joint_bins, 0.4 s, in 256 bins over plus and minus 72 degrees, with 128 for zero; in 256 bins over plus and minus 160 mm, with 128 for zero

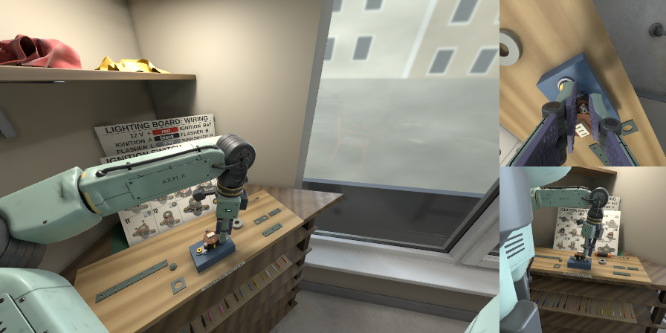R joints -40 115 69 122 -117 -102 28, 558 -139 103, 7 16 -99, -91 42 0, 13. Torso joints 587. Base. Camera 235 -44 485, 77 -43 -47, -48 -87 0

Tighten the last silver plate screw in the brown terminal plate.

127 118 119 135 136 123 169 16 128 128 128 128
